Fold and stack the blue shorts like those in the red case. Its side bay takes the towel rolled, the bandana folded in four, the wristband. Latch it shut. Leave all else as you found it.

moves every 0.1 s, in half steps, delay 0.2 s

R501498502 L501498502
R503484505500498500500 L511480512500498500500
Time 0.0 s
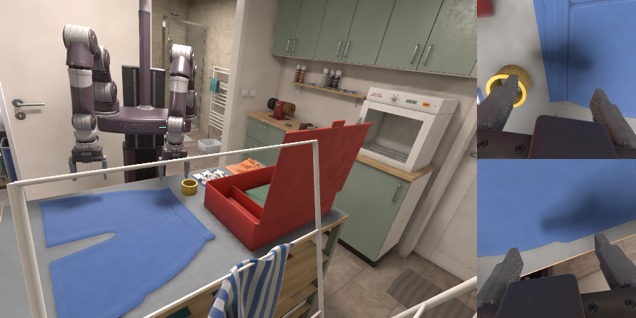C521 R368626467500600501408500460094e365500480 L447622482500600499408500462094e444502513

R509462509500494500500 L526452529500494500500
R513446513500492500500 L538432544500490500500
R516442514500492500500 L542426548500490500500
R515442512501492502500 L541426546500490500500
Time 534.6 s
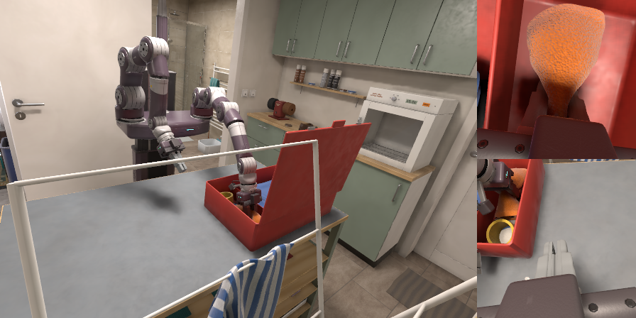C521 R459606469559566453437500422004e420500501 L533646452521594473421500439023e495552518

L498496501500500500521
hold
L498496501500500500512
R499498503 L496496502
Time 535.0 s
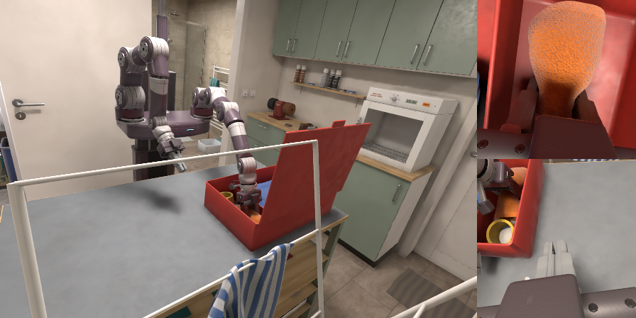C521 R459606469559566453437500422004e420500501 L533646452521594473421500439044e495552518

L496494502500500500512
hold
L498496501500500500510
hold
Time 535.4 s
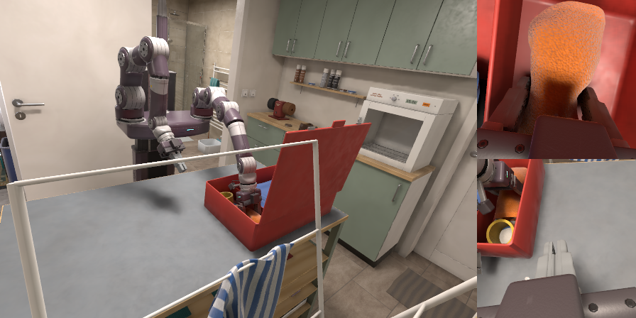C521 R459606470559566453437500422004e420500501 L533646452521594473421500439068e495551518

L498494501
L496482502
L496470504500500500505
L494462505
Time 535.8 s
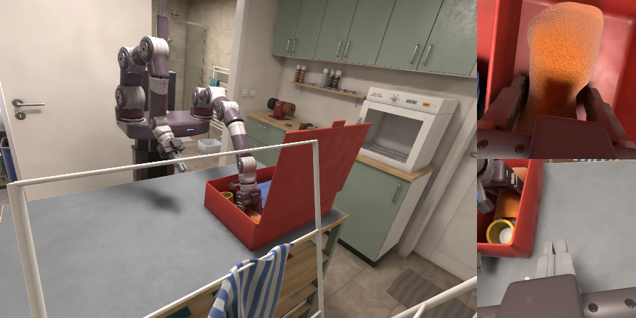C521 R459606470559566453437500422004e420500501 L533645452521594473421500439078e495551518

L495458507500500500503
L493458508
L492458511
L488458513504500503500
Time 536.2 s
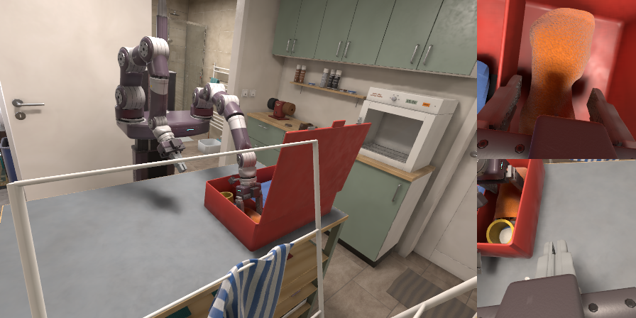C521 R459606470559566453437500422004e420500501 L532638453521594473421500439086e494543519

L488460515506500504500
L485460519506500504500
L482460522507500505500
L479460524507500505500
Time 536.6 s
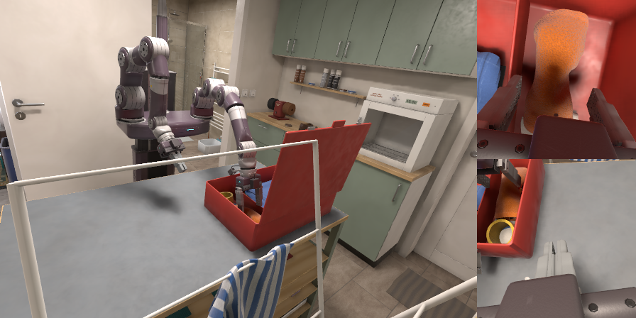C521 R459606470559566453437500422004e420500501 L530630455520595474421500439086e493534520

L478462527507500505500
L479464529507500505500
L477468530507500505500
L477470530508500507500
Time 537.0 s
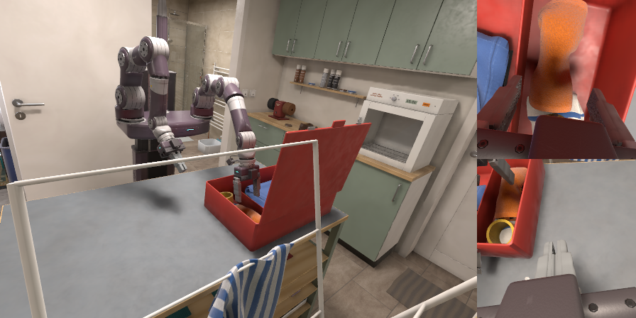C521 R459606470559566453437500422004e420500501 L526622460517596479421500439086e491525522

L477470530508498507503
L478472531508500507500
L478474531507500505500
L478476531507500505500
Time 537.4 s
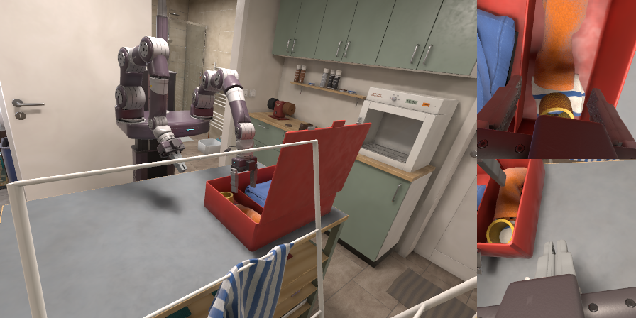C521 R459606470559566453437500422004e420500501 L522615466513598484421500438087e489518525

L477478530507500505500
L477480530508500507500
L477482530507500505500
L480484528507500505500
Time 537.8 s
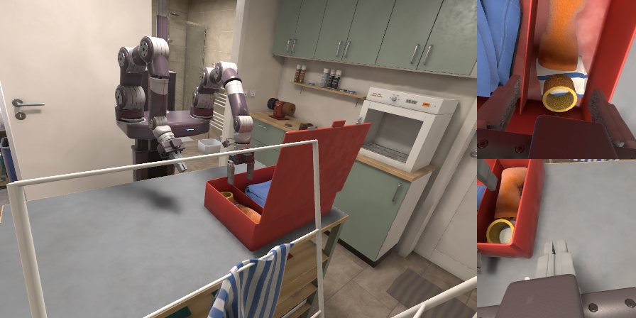C521 R459606470559566453437500422004e420500501 L517611473509599489421500438089e487511528

L480486528504500504500
L482488527504500504500
L484490522504500504500
L491494513
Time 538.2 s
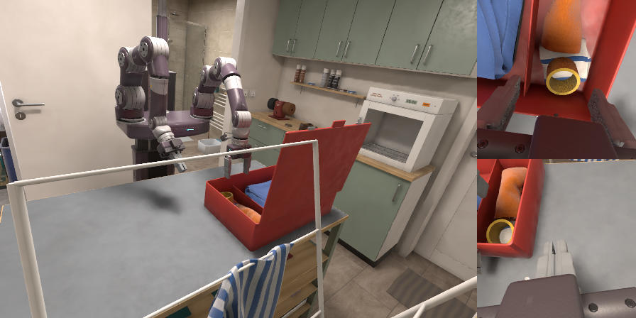C521 R459606470559566453437500422004e420500501 L513608478505600494421500438089e486507531

hold
hold
hold
L504502494499500498505
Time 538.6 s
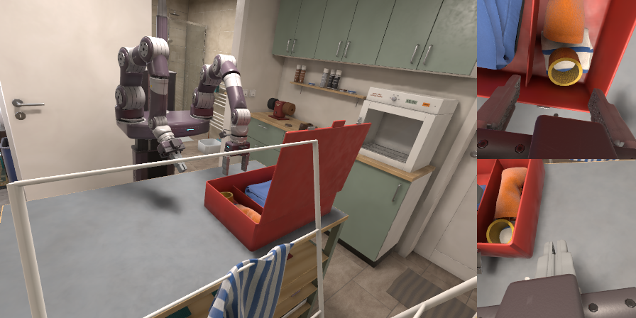C521 R459606470559566453437500422004e420500501 L511606481503600496421500438089e485505532

L509508487498500496500
L513512482496500497500
L514512479496500497500
L515514477496500496500
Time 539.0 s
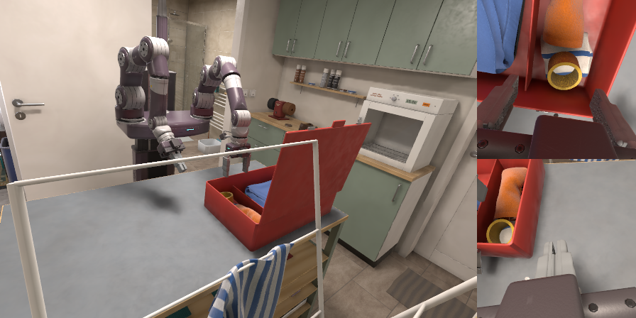C521 R459606470559566453437500422004e420500501 L512608479505600495421500438094e486507531

L513518478496500496500
L516520478496500496500
L516522478496500496500
L516526478496500496500
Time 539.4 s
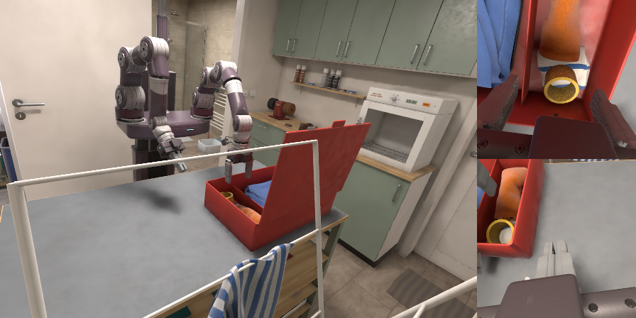C521 R459606470559566453437500422004e420500501 L516611474507599492421501438094e487511528

L516528478496500496500
L514528479496500496500
L512530483
L511534486498500496500
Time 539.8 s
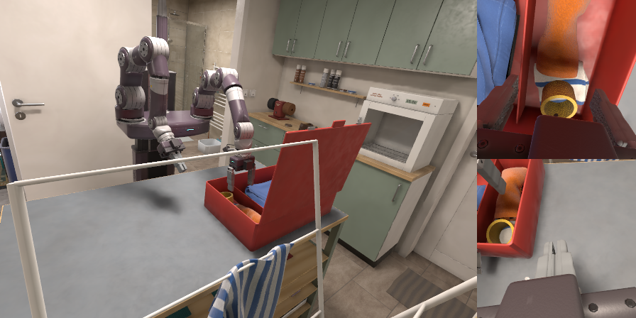C521 R459606470559566453437500422004e420500501 L519617469510599490421501438094e489518525

L512536487498500496500
L509538487498500496500
L510540488
L507540492498500496500
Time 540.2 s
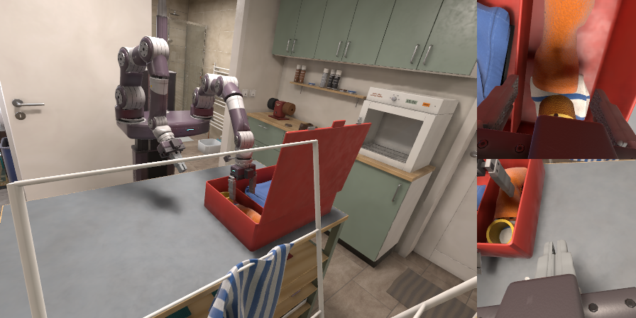C521 R459606470559566453437500422004e420500501 L522625465512599489421502438094e490526522

L506540495
L503540496
L503536496
L502534499
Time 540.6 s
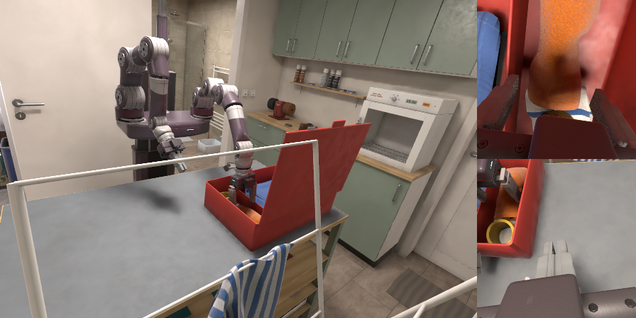C521 R459606470559566453437500422004e420500501 L523634463513598488421503438094e492534520

L500532500
L500530500
L498528501
L499524503
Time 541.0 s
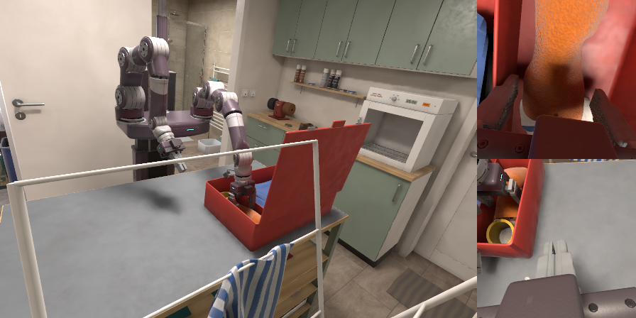C521 R459606470559566453437500422004e420500501 L524642463513598488421503438094e492541518

L499522503500498500486
hold
L500502500500500500483
L498498501498502501500
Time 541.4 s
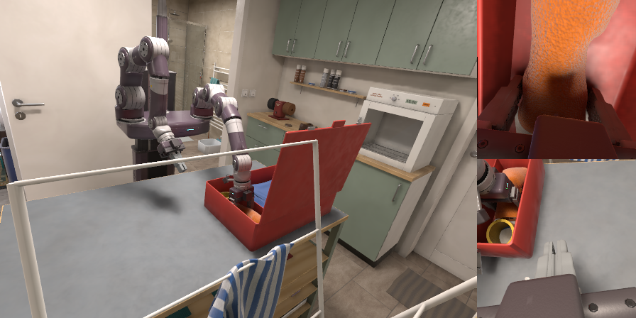C521 R459606470559566453437500422004e420500501 L524648463513598489422503438080e493547518

L499498503498500501490
L501498502498500501490
L501498502498500501490
L499496503498500501490
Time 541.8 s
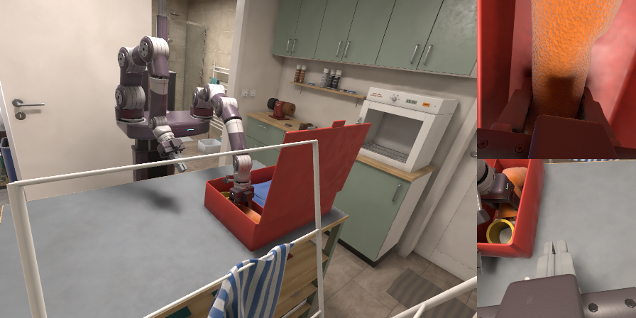C521 R459606470559566453437500422004e420500501 L524648463513598488422503438056e493547518

L499496503500500500490
hold
L500498500498500501497
hold
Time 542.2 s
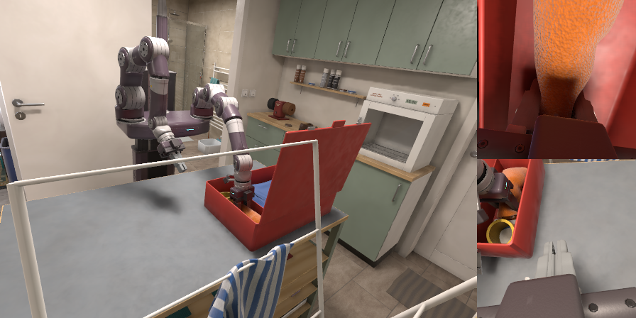C521 R459606470559566453437500422004e420500501 L524647463512598488422502438037e493547518

hold
hold
L501498502498502501511
hold
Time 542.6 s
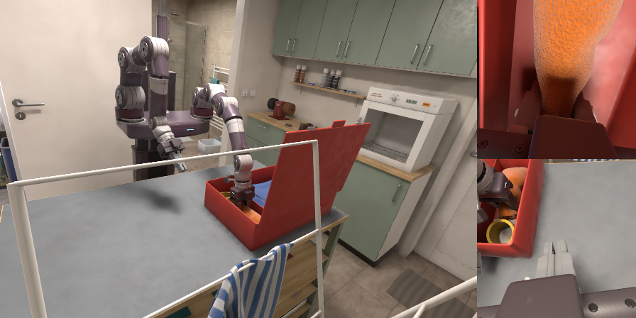C521 R459606470559566453437500422004e420500501 L524647463512598487422501438035e493547518

L500496500500500500514
L500494500502498499500
L498494501502500499515
L498494501501500497500
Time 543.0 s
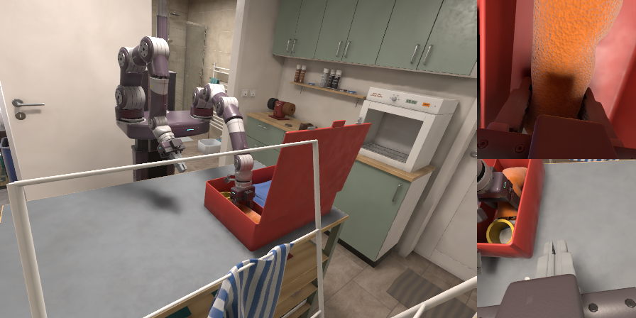C521 R459606470559566453437500422004e420500501 L525647462511598487421501438060e494546518

L500494500501500497513
L499494498
L499492498501500497500
L501486497498500496500
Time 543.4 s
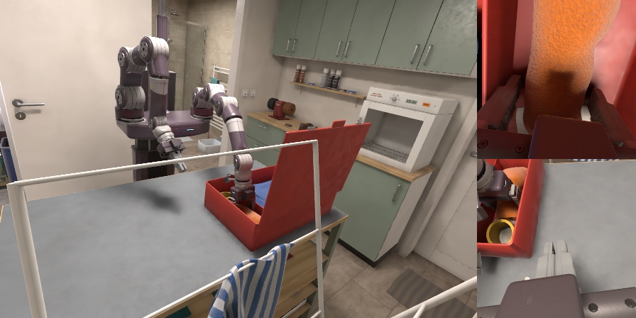C521 R459606470559566453437500422004e420500501 L525646462513598488422502438088e493546518

L504478496495500494505
L507474492493500495500
L511474490493500495500
L512478487492500493500
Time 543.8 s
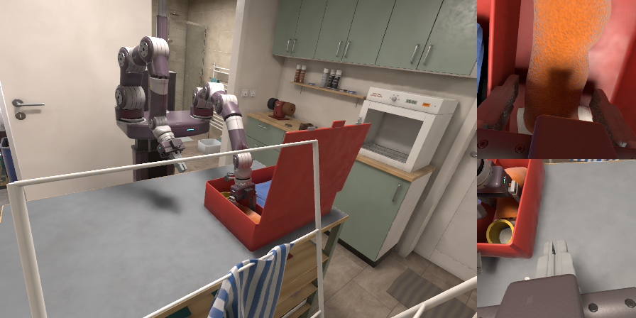C521 R459606469559566453437500422004e420500501 L525643461516598485422503438093e492544518

L512480487492500493500
L512482485493500495500
L515484481493500495500
L517486480493500495500
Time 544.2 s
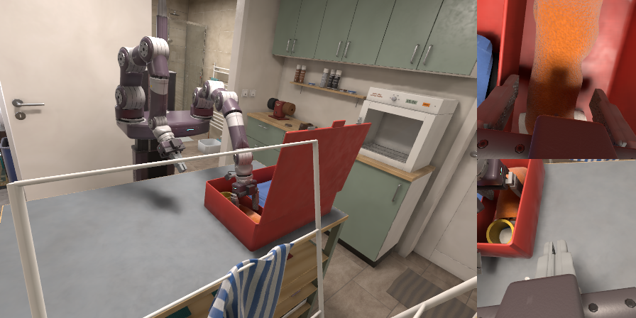C521 R459606470559566453437500422004e420500501 L528639458520596480422503438093e492541519

L517488480493500495500
L510492488
hold
hold
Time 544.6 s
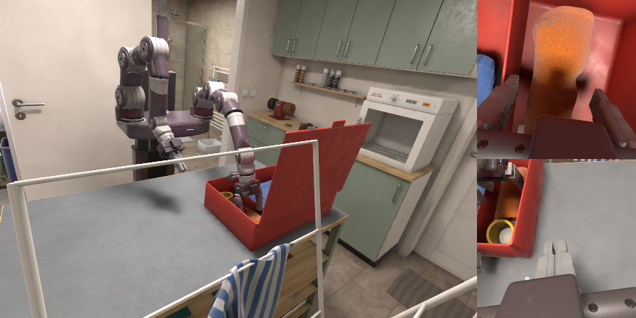C521 R459606470559566453437500422004e420500501 L531636453523594475422503438093e493542518

hold
hold
L502508499499500498500
L504516498
L503522496497500499500
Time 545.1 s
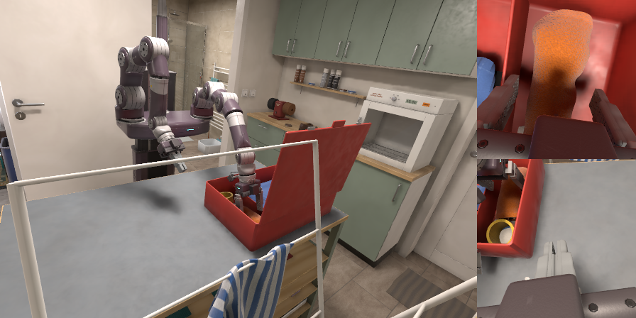C521 R459606470559566453437500422004e420500501 L532636453524594475422503438093e493542518

L505522493496500497500
L505522493496500497500
L507520492496500496500
L511518490496500496500
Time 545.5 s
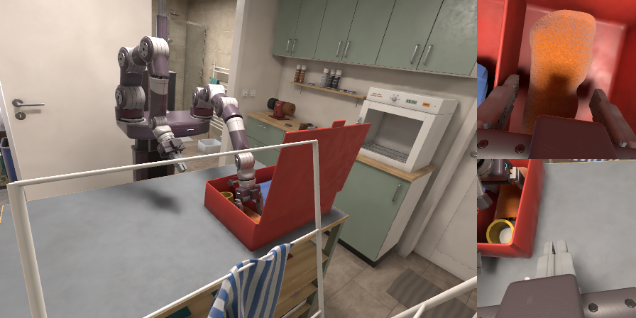C521 R459606470559566453437500422004e420500501 L533641451525593474422503438093e493547518

L512516487494500496500
L512512485493500495500
L512510485492500493500
L513504482492500493500
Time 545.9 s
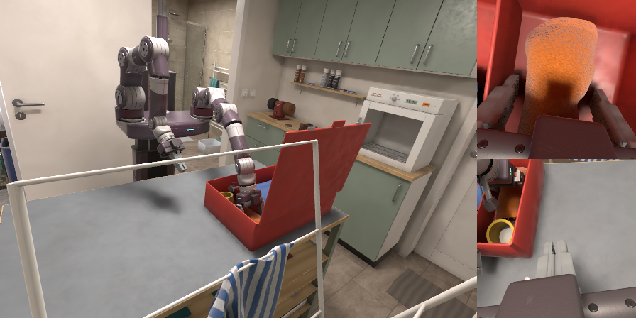C521 R459606470559566453437500422004e420500501 L535646449527592470422503437093e493553518

L513500482493500495500
L514500484493500495500
L513498487
L510498488496500496500
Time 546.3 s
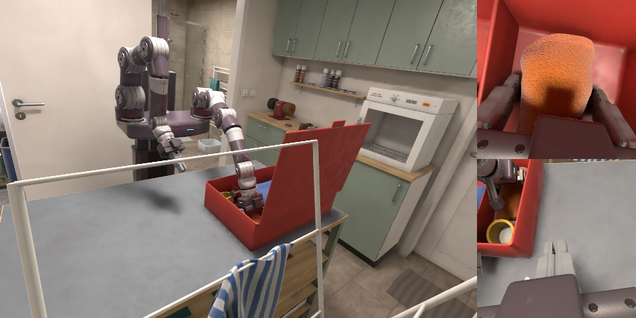C521 R459606470559566453437500422004e420500501 L538647444531589466422503437093e493559518

L509496491496500496487
L504496496496500497500
L502496499497500499486
L498498501498500501500
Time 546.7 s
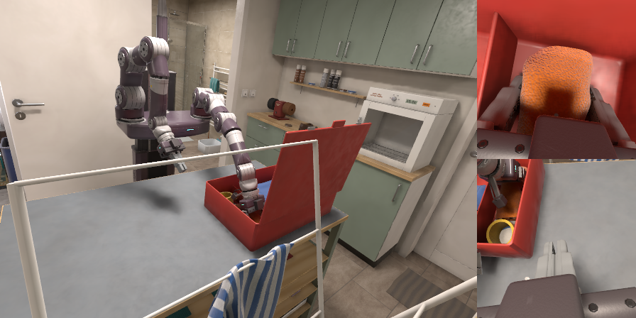C521 R459606470559566453437500422004e420500501 L541647442533587463422503437080e493564518

L498498501498500501490
L499498503498500501490
L499498503498502501490
L499496503500502500490
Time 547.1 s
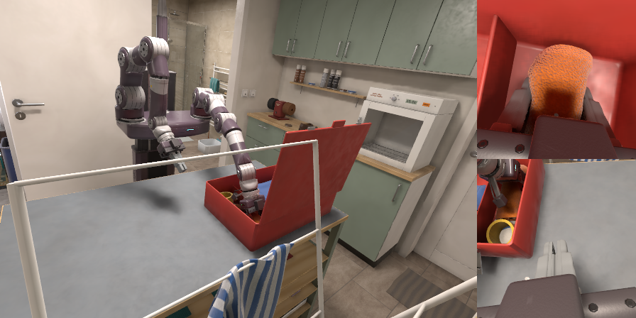C521 R459606470559566453437500422004e420500501 L541647441533586462422502437056e494564518

L499496503501500502490
hold
L498498501498500501497
hold
